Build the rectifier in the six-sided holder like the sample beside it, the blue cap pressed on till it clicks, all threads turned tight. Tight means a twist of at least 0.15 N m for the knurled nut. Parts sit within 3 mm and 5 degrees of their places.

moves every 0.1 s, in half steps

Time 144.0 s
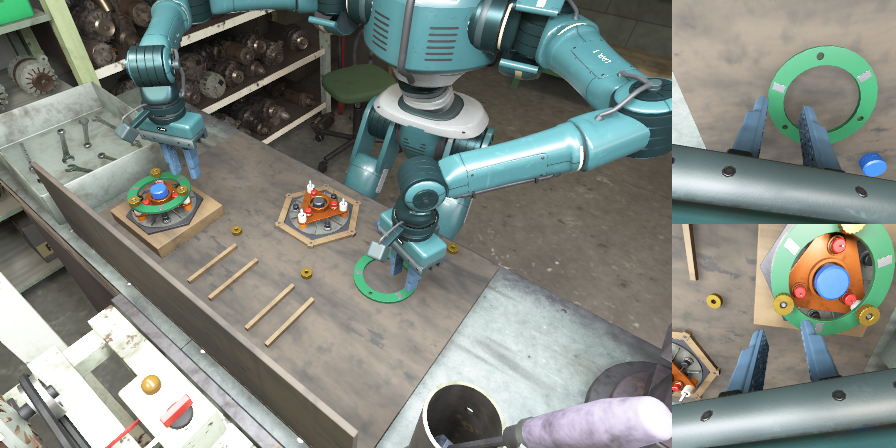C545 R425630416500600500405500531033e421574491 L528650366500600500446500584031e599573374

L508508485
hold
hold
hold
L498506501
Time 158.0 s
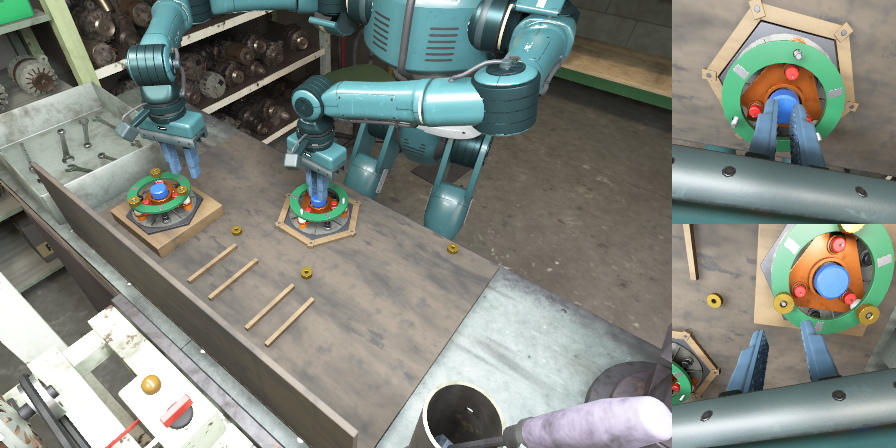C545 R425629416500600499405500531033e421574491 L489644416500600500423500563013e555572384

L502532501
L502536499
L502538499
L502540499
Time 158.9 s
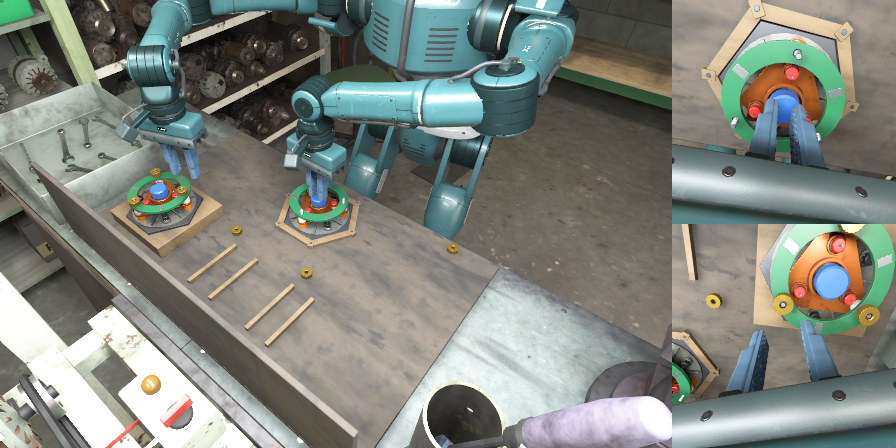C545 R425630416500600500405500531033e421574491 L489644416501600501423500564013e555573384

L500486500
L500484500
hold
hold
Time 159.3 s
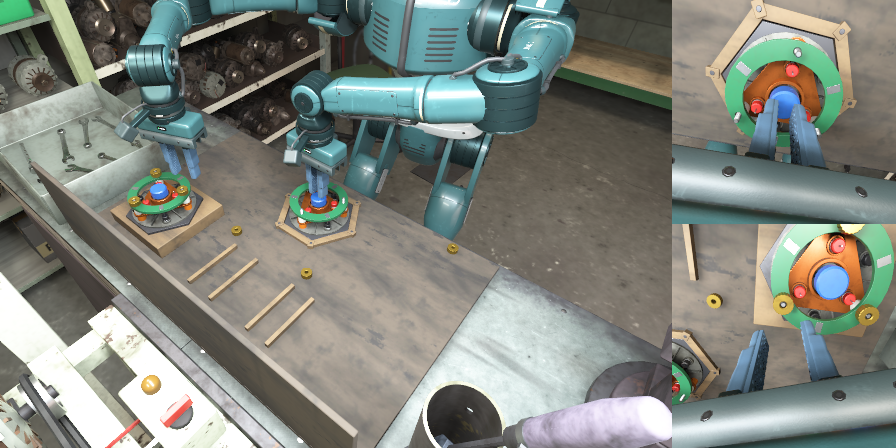C545 R425629416500600499405500531033e421574491 L489642416501600501423500563013e555571384

hold
L498490480500496500500
L494482454500492500519
L489484424500486500500
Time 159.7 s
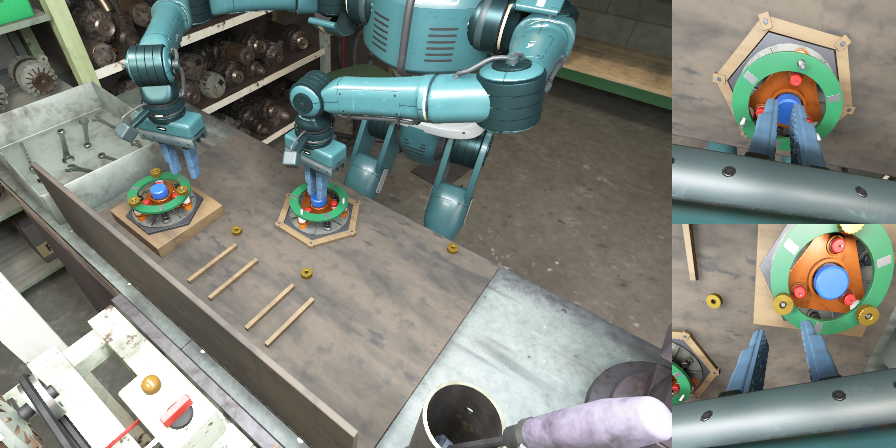C545 R425629416500600499405500531033e421574491 L489640411501600501421500561013e557571384

L488494405500484500500
L489502395498482501500
L488510393498482501500
L489522397498484501500
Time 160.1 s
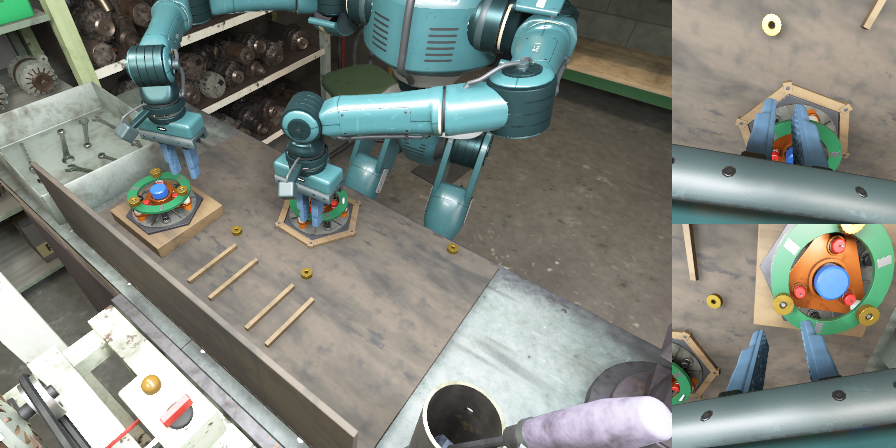C545 R425629416500600499405500531033e421574491 L486640390501600500414500551021e559572382

L488534405499484502500
L491544436499486502500
L496546466498490501500
L499532490
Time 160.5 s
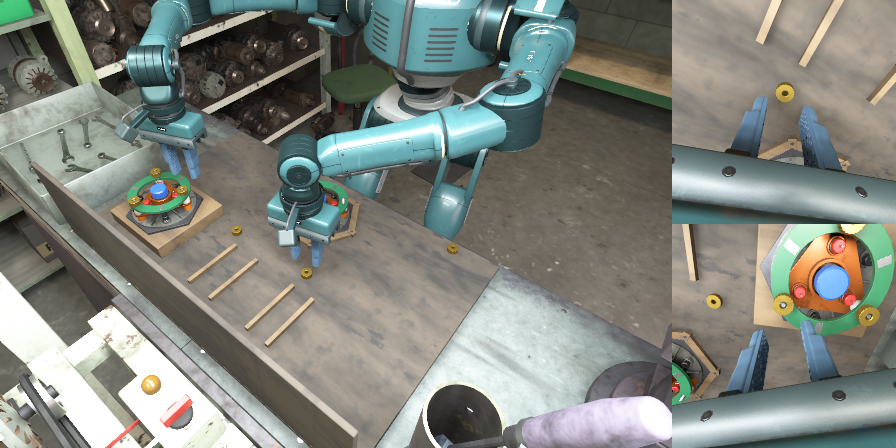C545 R425629416500600500405500531033e421574491 L484648376500600500409500542032e558578383

L499512498500498500500
hold
hold
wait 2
L498504501
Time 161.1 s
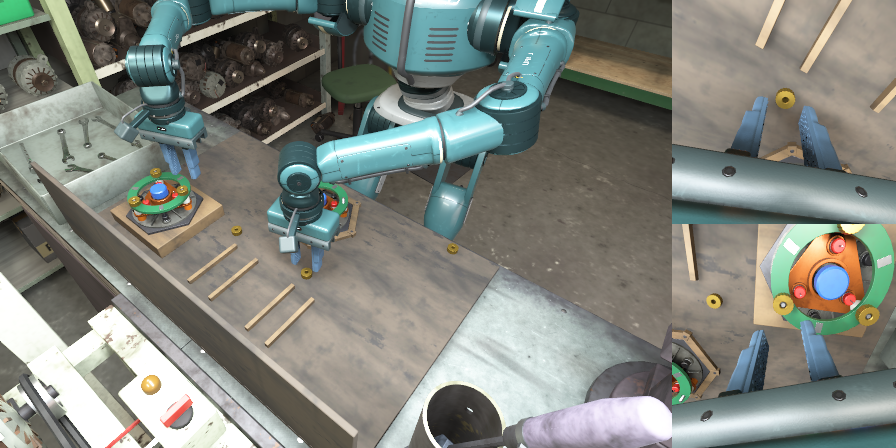C545 R425629416500600499405500531033e421574491 L484650376500600500409500541032e558579383

L498512501
L498528501
L500536500
L500532500
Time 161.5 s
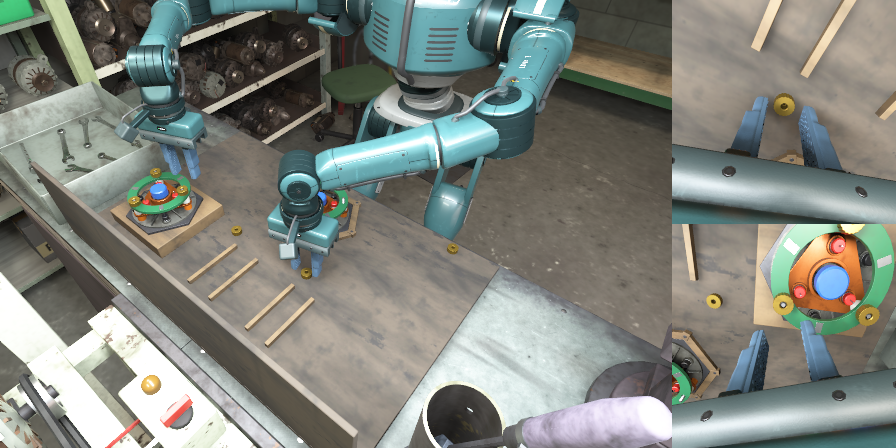C545 R425629416500600500405500531033e421574491 L484655376500600500409500541032e557582384

L500518500500500500468
hold
L498502501
hold
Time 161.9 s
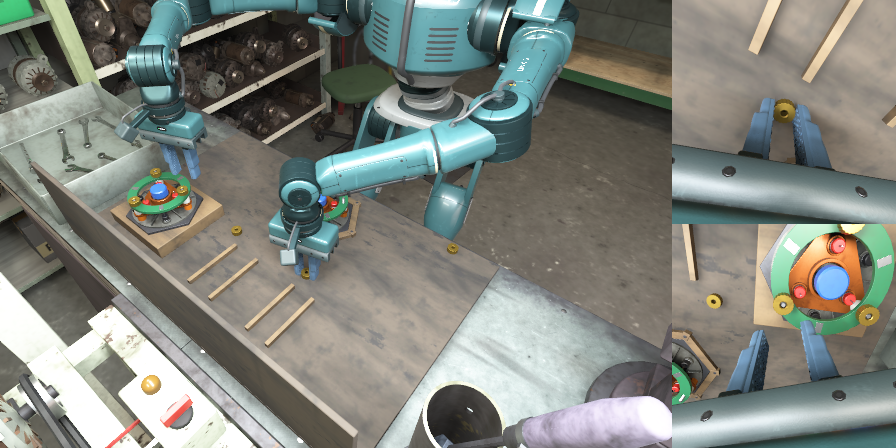C545 R425629416500600499405500531033e421574491 L484657376500600500409500541019e556583384

L500498500500498500500
L500484500500486500500
L501466502500468500500
L500454508501438502500
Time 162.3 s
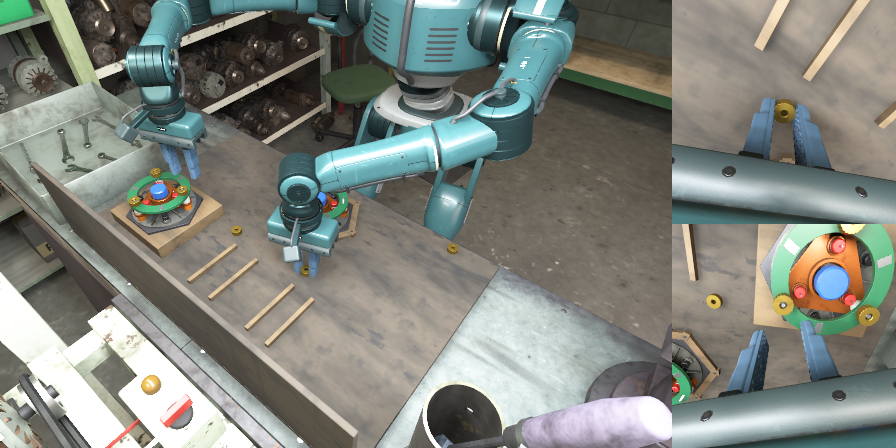C545 R425629416500600500405500531033e421574491 L484654376500600500405500531019e557581384

L500450515501412502500e506462494
L499454525500398500500
L500462535500394500500
L501470546500394500500
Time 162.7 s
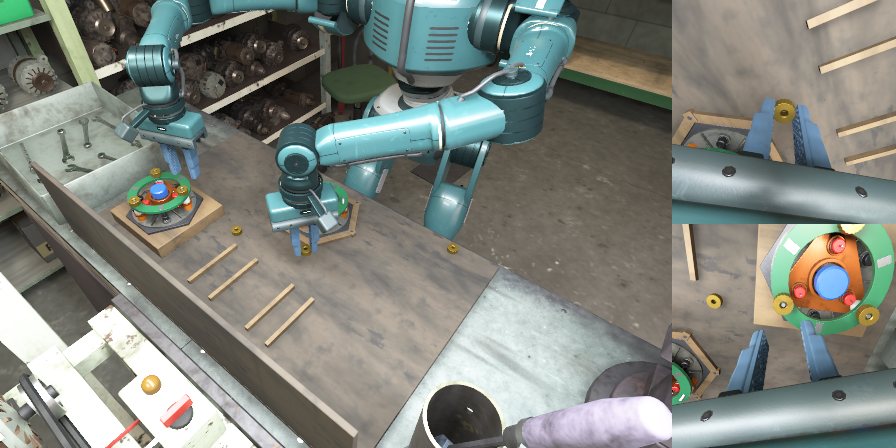C545 R425629416500600499405500531033e421574491 L484644381500600500407500463019e558574383

L500474548501392502500
L499480551501392502500
L499482552501394502500
L502486554500394500500
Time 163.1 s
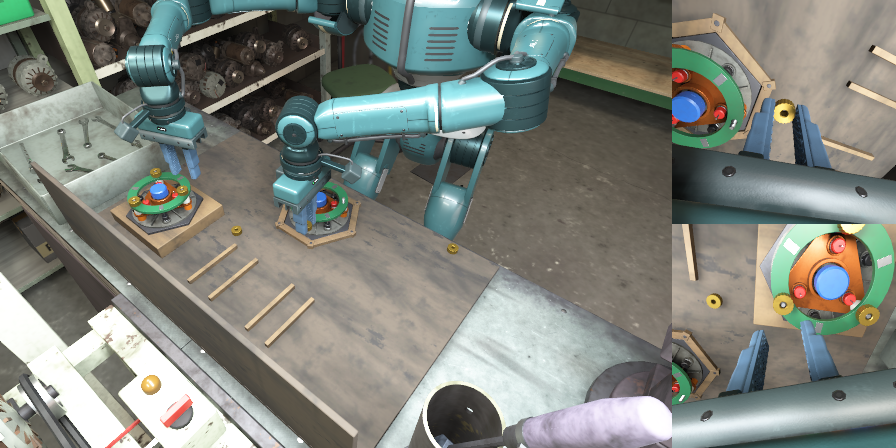C545 R425629416500600500405500531033e421574491 L484640392500600499460499409019e558570383

L501488552502394499500e490474509
L499488552502394501500e486474510
L500490554500392500500
L501490556500392500500
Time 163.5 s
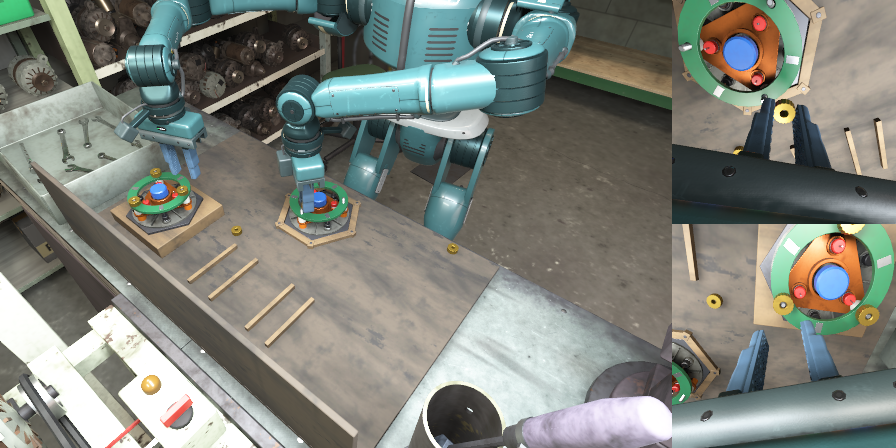C545 R425629416500600499405500531033e421574491 L484637403500600499535499406019e555565385

L502494554500394500500
L502494554501394502500
L502496554502394499500
L500498554502392499500
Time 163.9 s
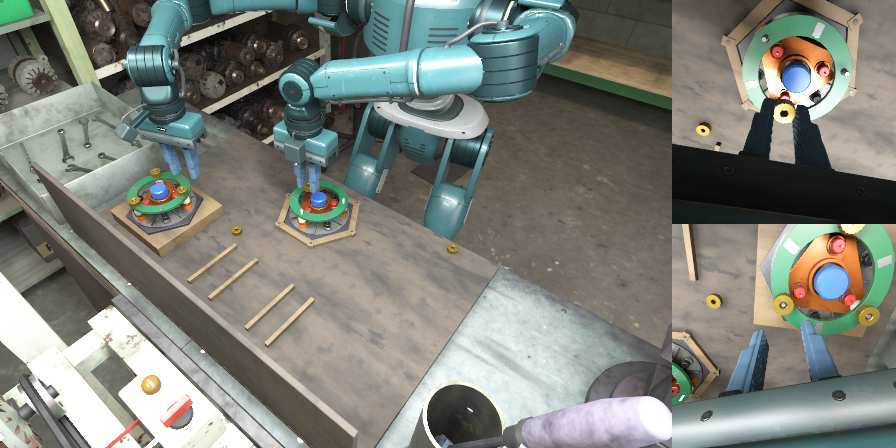C545 R425629416500600500405500531033e421574491 L485636414501600500590499457019e552561388

L500502554502392499500
L500506554500394500500
L501512550500398500500
L500520535500416500500
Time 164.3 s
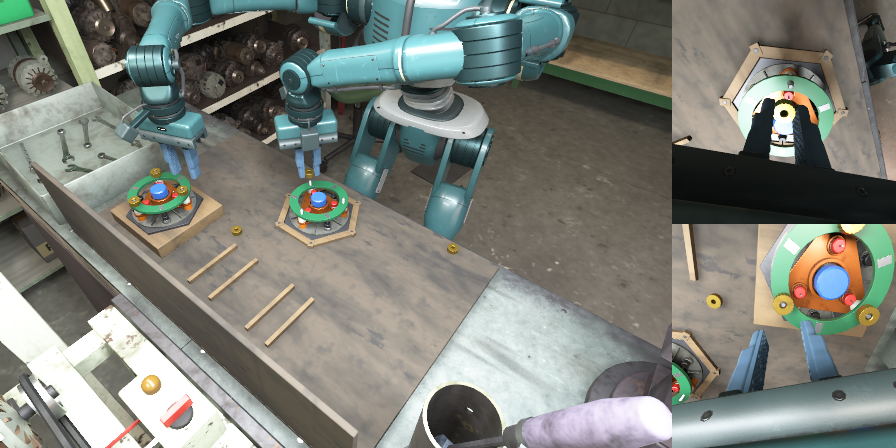C545 R425629416500600500405500531033e421574491 L485637426501600500595499532019e547558392

L500520519502438501500
L500514508502466501500
L501506502500486500500
hold
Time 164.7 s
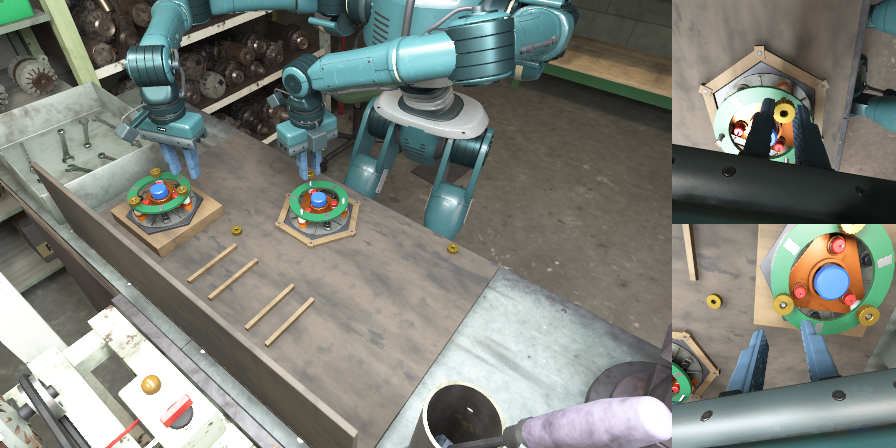C545 R425629416500600500405500531033e421574491 L485640428501600501581499558019e546559393

hold
L500502500
L502508499502500501500
L502514499
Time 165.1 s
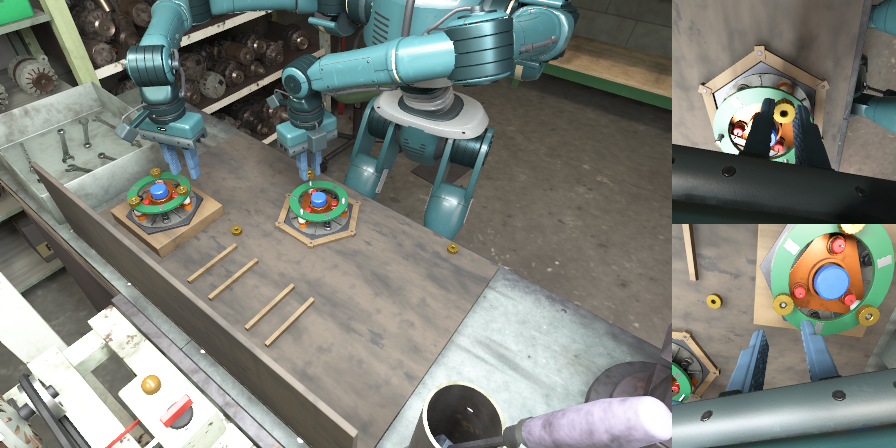C545 R425629416500600499405500531033e421574491 L485641428501600501581499558019e546559393

L502516499
L500516500
L500512500
L500506500
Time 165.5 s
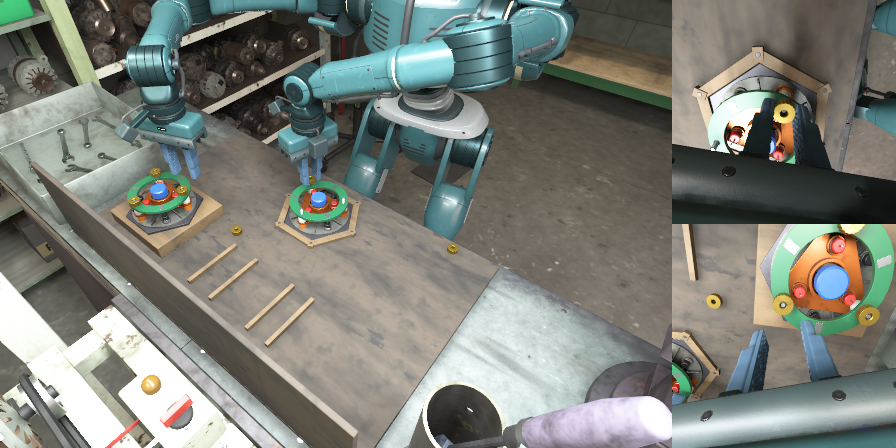C545 R425629416500600499405500531033e421574491 L485644428500600502581499558019e546561393

L500502500
hold
hold
L500502500500546500500
L500502500500590500500
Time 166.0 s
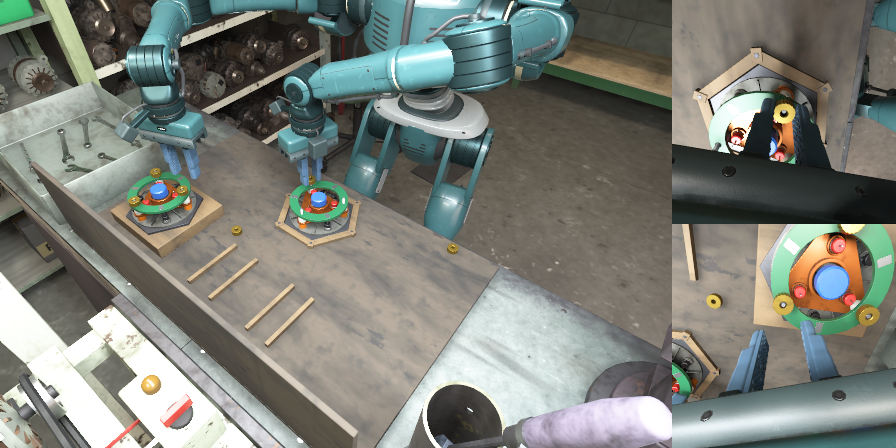C545 R425629416500600499405500531033e421574491 L485644428500600502587499548019e546561393

L500502500501610502500
L500502500501610502500
L500502500501612502500
L500502500501612502500e501508498
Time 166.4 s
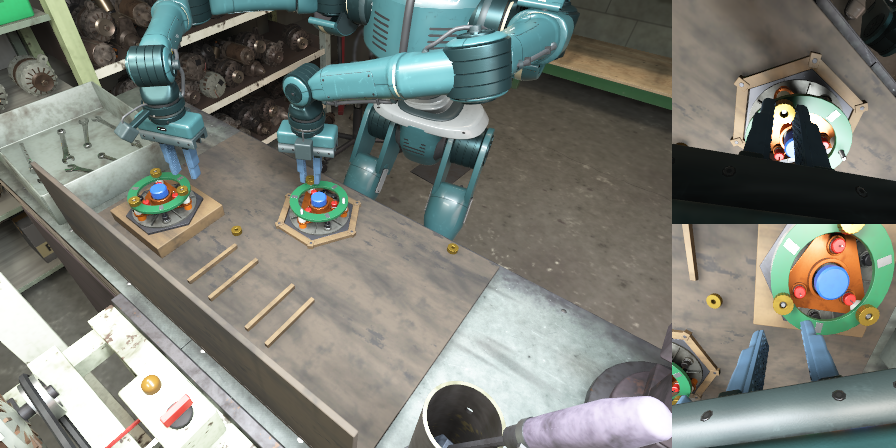C545 R425629416500600499405500531033e421574491 L485644428501600502596500471019e546565391

L500502500499612502500
L500502500499610502500
L500502500501610502500
L500502500501610502500
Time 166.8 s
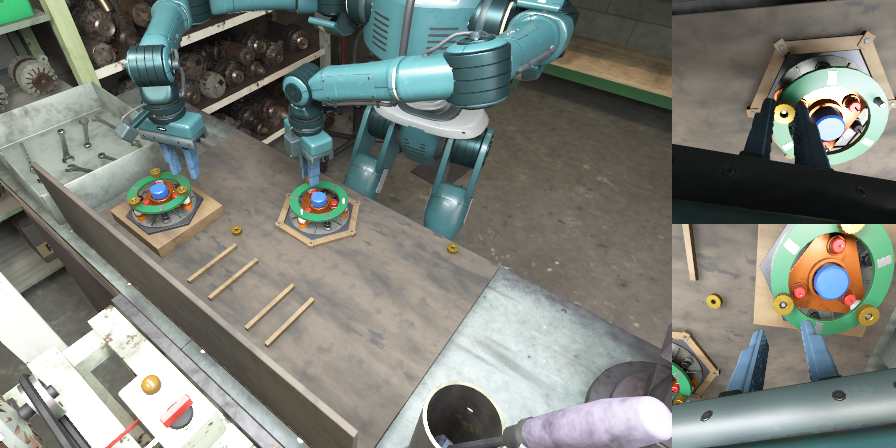C545 R425629416500600499405500531033e421574491 L485644428501600502546501411019e546566391

L500502500501612502500
L500502500501612502500
L500502500501610502500
L500502500501610502500
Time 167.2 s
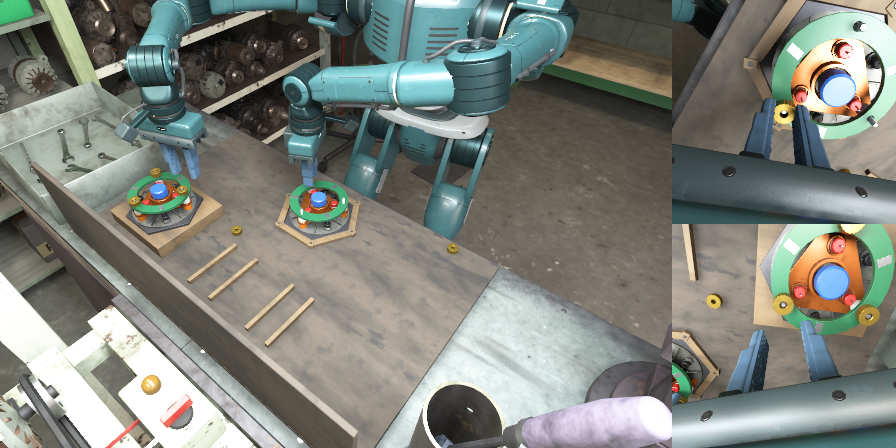C545 R425629416500600499405500531033e421574491 L485644428501600502467502406019e547568390

L500502500501610502500
L500502500501612502500
L500502500501612502500
L500502500501610502500
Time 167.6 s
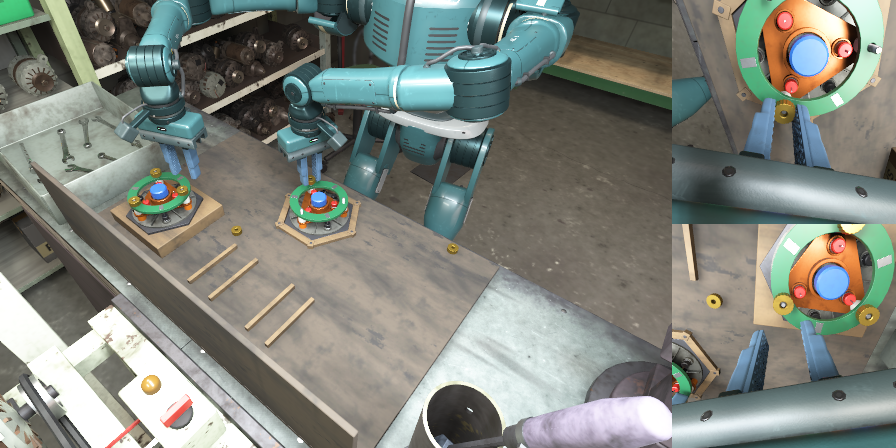C545 R425629416500600499405500531033e421574491 L485644428501600502409501458018e547570390

L500502500501610502500
L500502500501610502500
L500502500501612502500
L500502500501612502500
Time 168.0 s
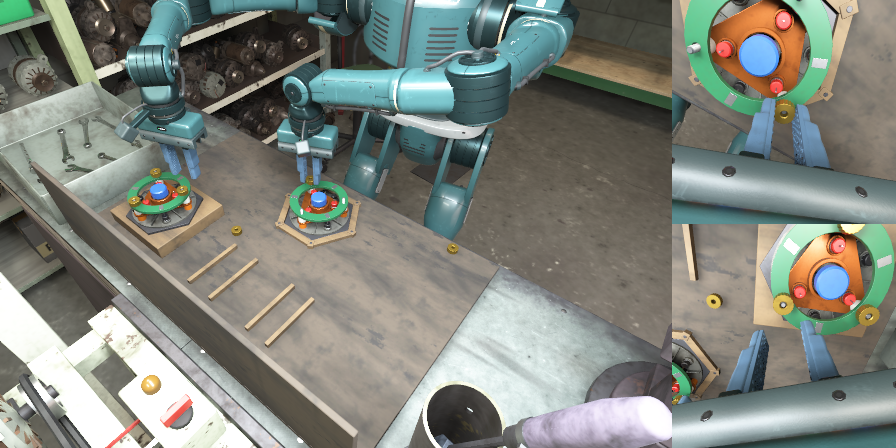C545 R425629416500600499405500531033e421574491 L485644428501600502407500537018e547572390

L500502500501610502500
L502502499501610502500
L502502499501610502500
L502502499501612502500
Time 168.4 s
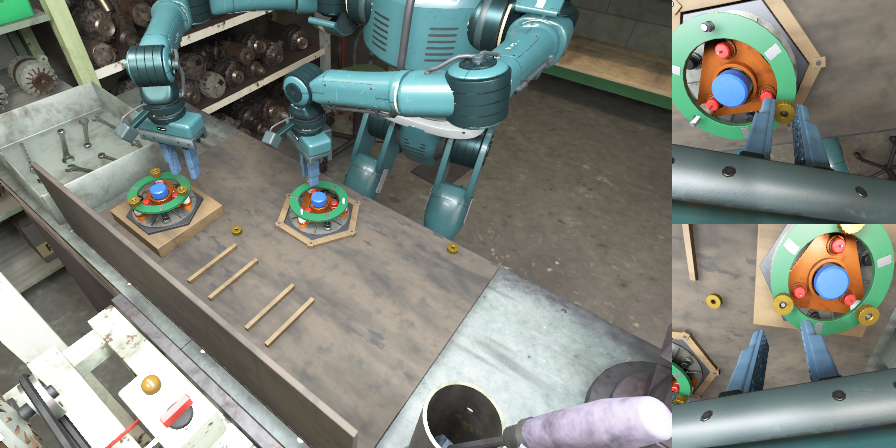C545 R425629416500600499405500531033e421574491 L485644428501600501462499592018e547573389

L502502499501612502500
L502502499501604502500
L502502499500566500500
hold
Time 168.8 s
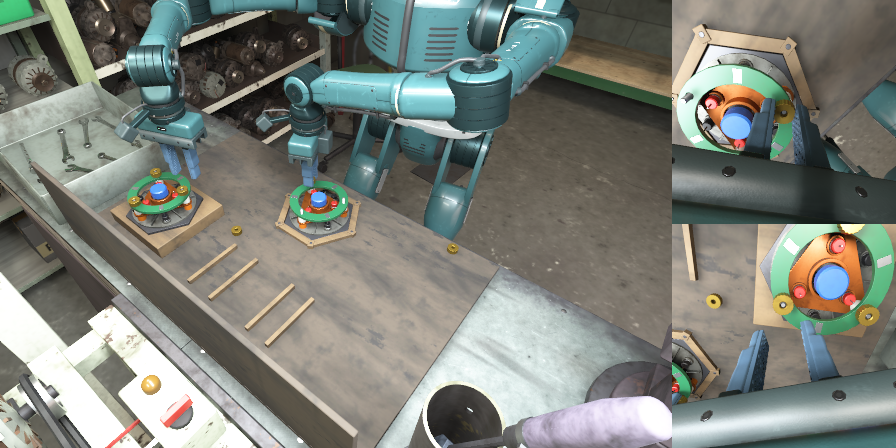C545 R425629416500600499405500531033e421574491 L485644428500600502529498596018e548574389

hold
hold
L500502500499456498513e497490503
L500502500501410498500
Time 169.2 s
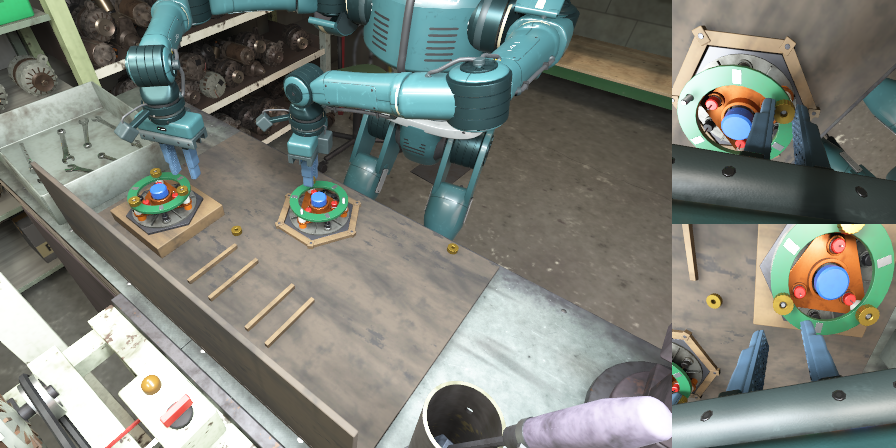C545 R425630416500600500405500531033e421574491 L485644428500600502520498598018e548573389

L500502500501388498500
L499500498499386498500
L500500500499386498500
L500500500499388498500
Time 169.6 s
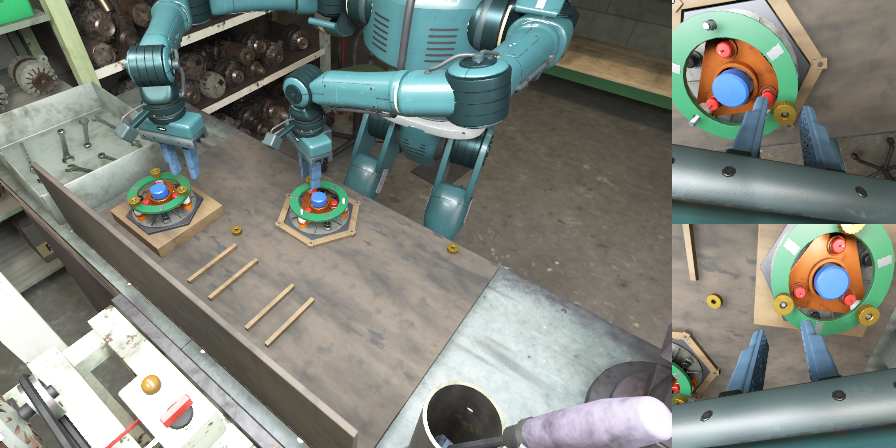C545 R425629416500600499405500531033e421574491 L485645428501600502442499581031e547572390

L500500500499388498500
L500500500500388500500
L500500500500388500500
L500500500499388498500
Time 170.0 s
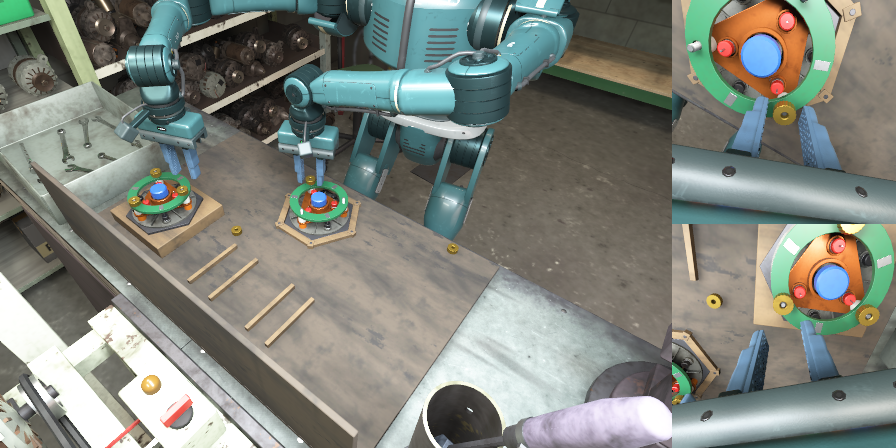C545 R425629416500600499405500531033e421574491 L485645428500600502401500514031e547572390

L500500500501388498500e497488503
L500500500501388498500
L500500500499388498500
L499500502499388498500
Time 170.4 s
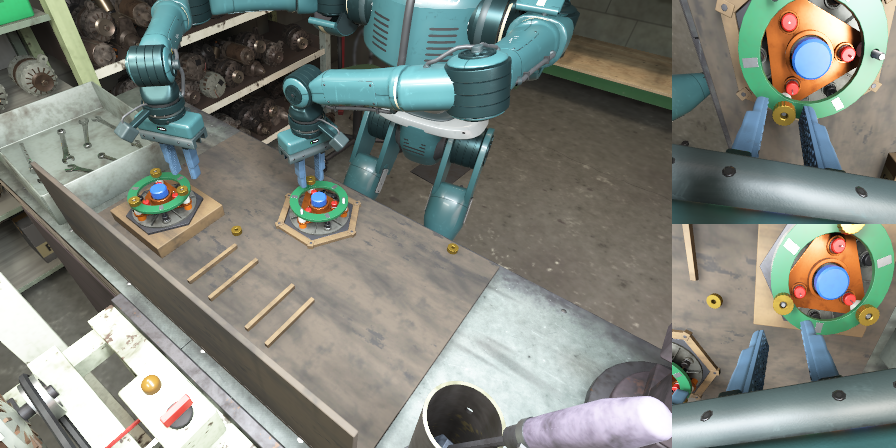C545 R425629416500600499405500531033e421574491 L485645428501600502422502437031e547570390

L498500501500388500500
L500500500500388500500
L502500499499388498500
L500500500499388498500
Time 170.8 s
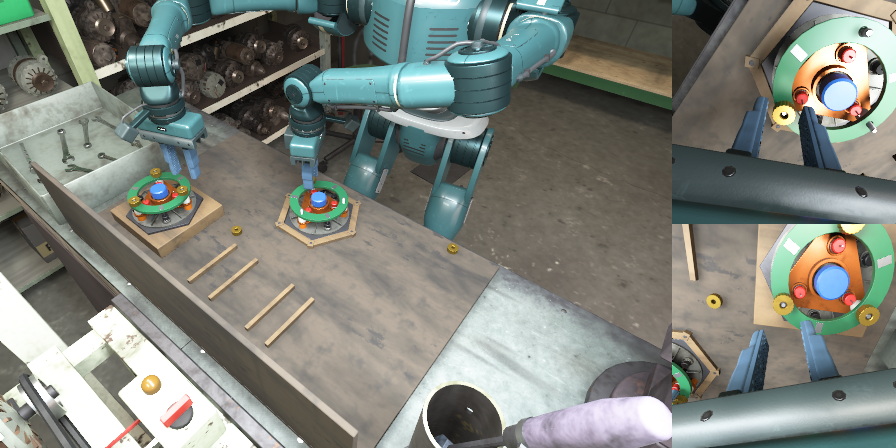C545 R425629416500600500405500531033e421574491 L485645428500600502492502400031e547568390

L498500501499388498500
L500500500499388498500e495484506
L500500500499388498500
L500500500499388498500
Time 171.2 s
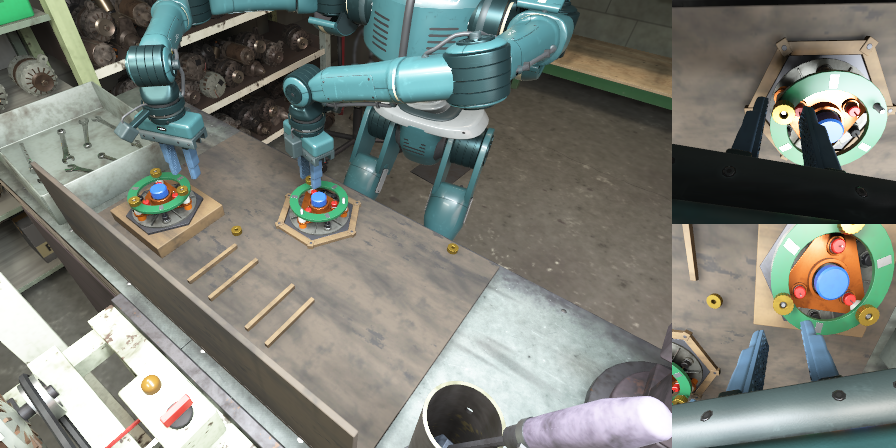C545 R425629416500600499405500531033e421574491 L485645428501600502567501426031e546566391

L500500500502388499500
L500500500502388499500
L500500500499388498500
L501500502499388498500
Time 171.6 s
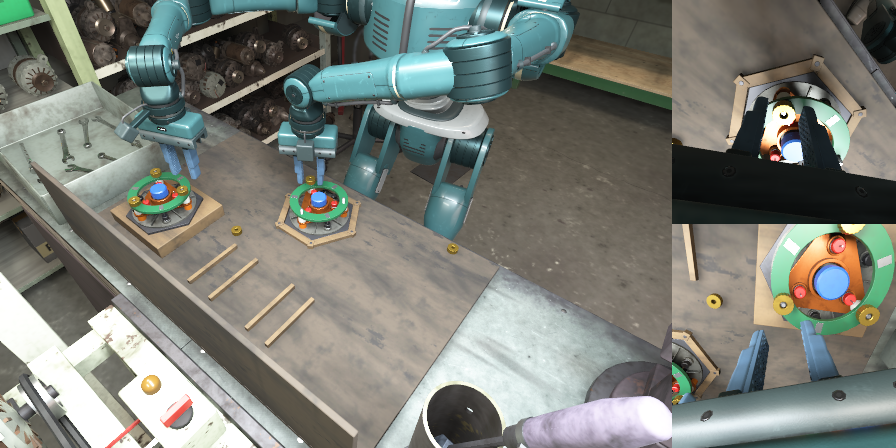C545 R425629416500600500405500531033e421574491 L485645428500600502600500498031e546564392

L500500500499388498500
L500500500501402498469
L500500500500478500500
L500500500500560500500
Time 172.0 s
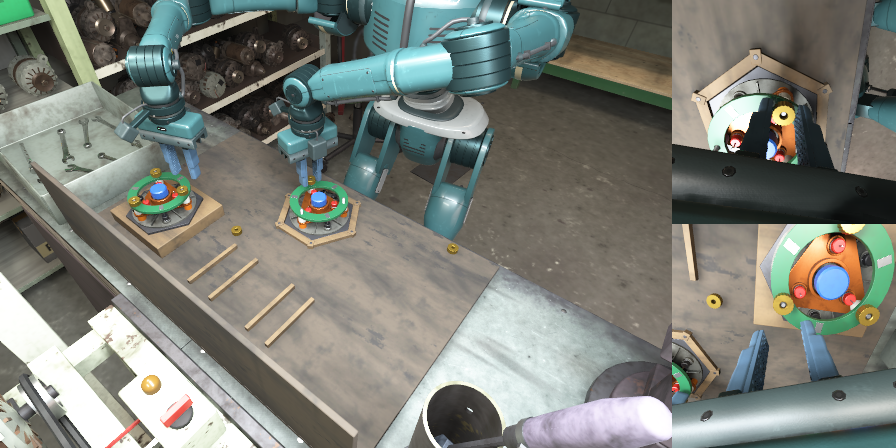C545 R425629416500600500405500531033e421574491 L485645428500600502586499552020e545562393

L500500500501604502500
L500500500501612502500
L500500500501614502500
L500500500501614502500
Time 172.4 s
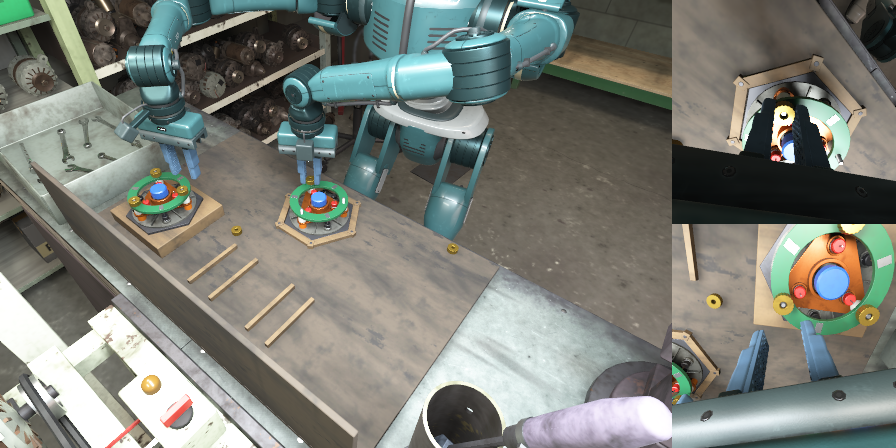C545 R425629416500600499405500531033e421574491 L485645428501600502597500476018e546565391

L500500500501612502500
L500500500501612502500
L498500501501614504500e503504497
L498500501501614504500
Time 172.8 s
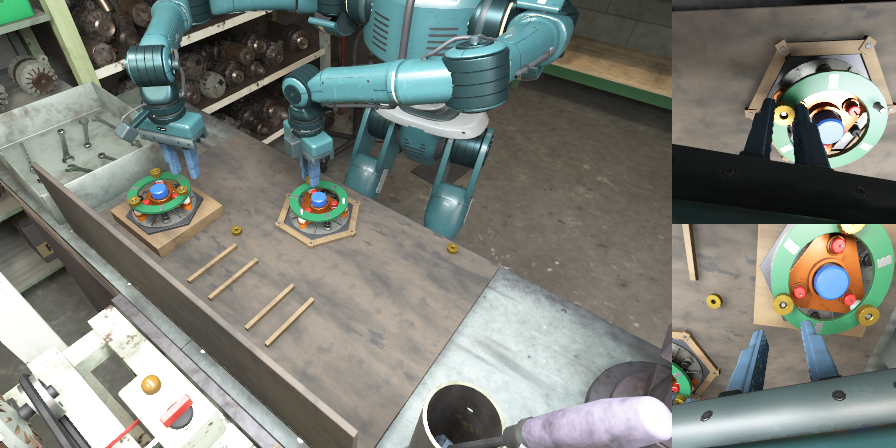C545 R425629416500600499405500531033e421574491 L485645428502600502549501413018e546567391

L498500501501612504500
L498500501501612504500
L498500501501612504500
L498500501501614502500
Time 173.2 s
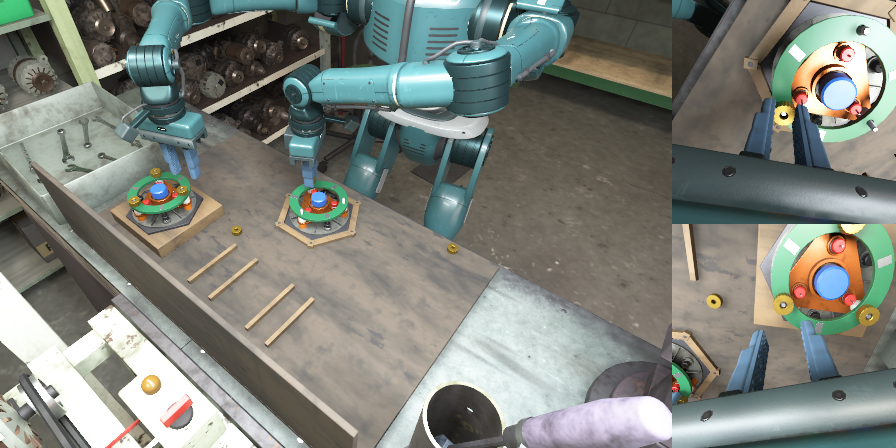C545 R425629416500600500405500531033e421574491 L485645428501600501470502405018e547569390

L498500501501614502500
L498500501501612502500
L499500502501612502500
L499500502502614501500
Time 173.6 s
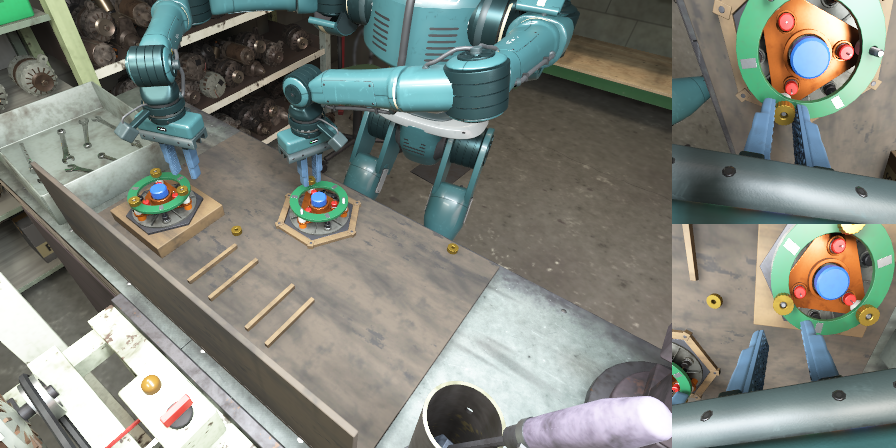C545 R425629416500600500405500531033e421574491 L485645428501600501410501457018e547571390

L499500502502614501500
L501500502503612503500
L501500502501612504500
L501500502501614502500
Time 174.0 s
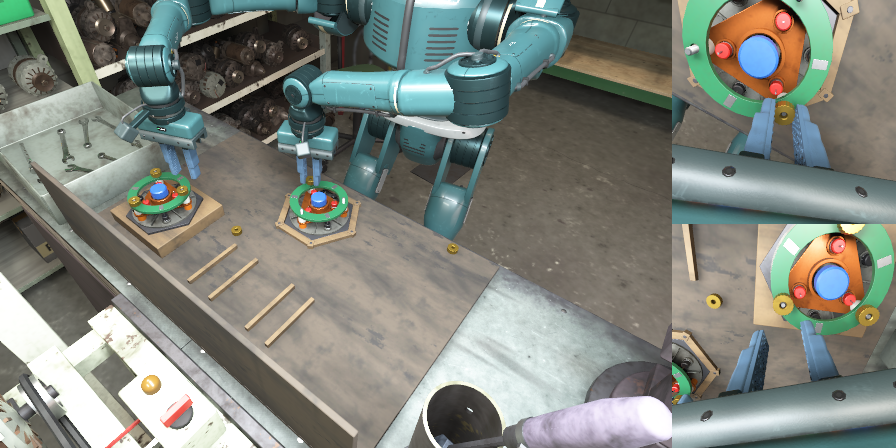C545 R425630416500600500405500531033e421574491 L485645428500600502407500537018e547572390

L501500502501614502500
L501500502501612502500
L501500502501612502500
L501500502501614502500
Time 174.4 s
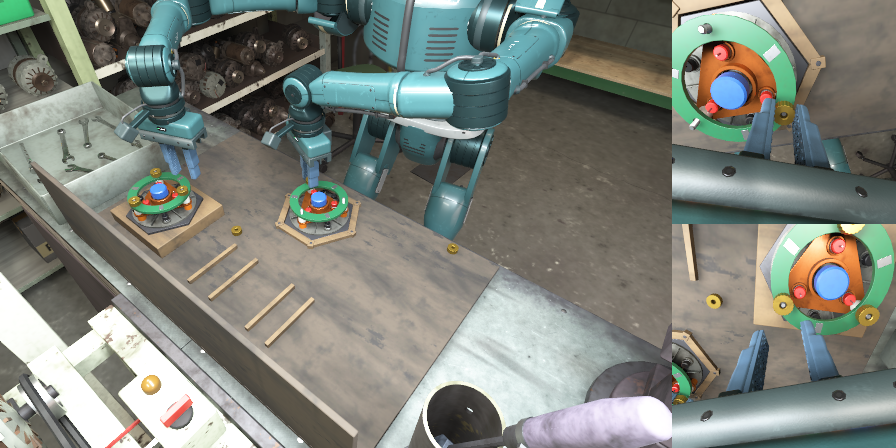C545 R425629416500600500405500531033e421574491 L485645428501600502463499593018e547573390

L501500502501614502500
L500500500501606502500
L500500500501566502500
L500500500500526500500
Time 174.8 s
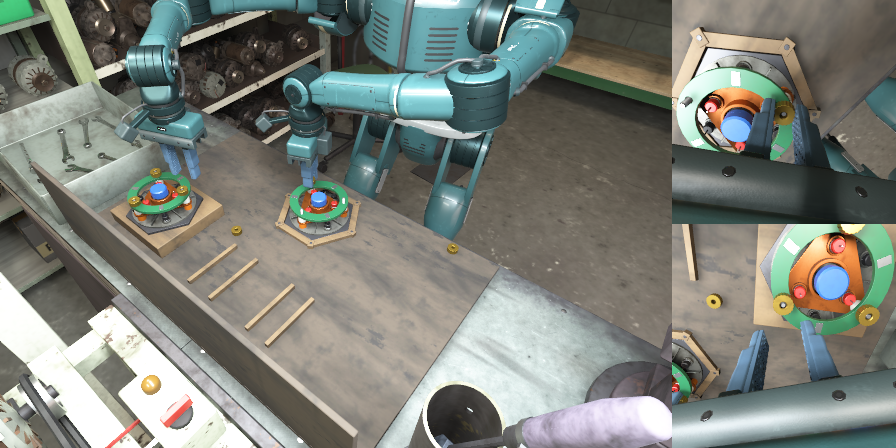C545 R425629416500600499405500531033e421574491 L485645428500600502531498595018e547574389

hold
hold
L500500500502454499513e500494500
L500500500502408499500
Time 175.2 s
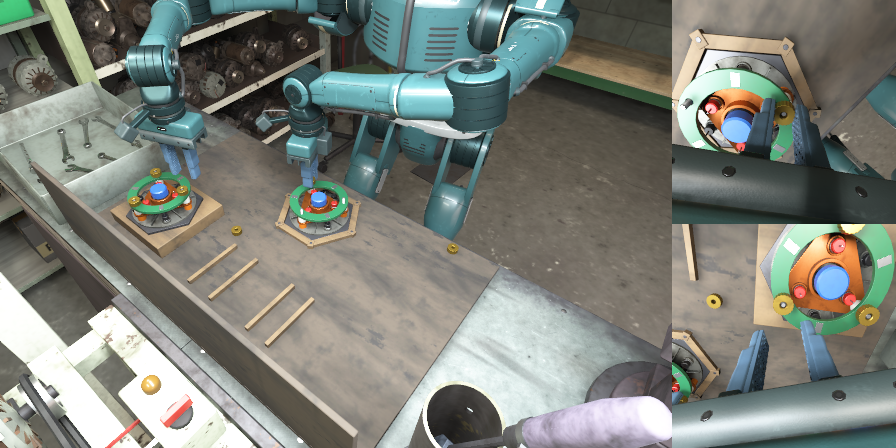C545 R425629416500600499405500531033e421574491 L485645428501600502523498597018e547574390

L500500500499388498500
L502502499499388498500
L500500500499386498500
L500500500501386498500
